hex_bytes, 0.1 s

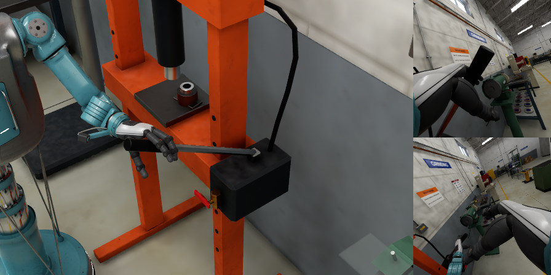R -540 671 1002, 87 36 35, 37 -1 -93, 96, tips 15 -12 123, 21 106 124, 4 106 125. L -146 953 996, 47 63 -63, -71 69 16, 85, tips 15 3 124, 21 -98 125, 4 -96 125. Camera 2135, -2 66 75, 100 3 0

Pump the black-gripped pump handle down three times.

80080080080080080000080080080080080080080080080080A8D889C8187BE85F20D800800800800800800800800800
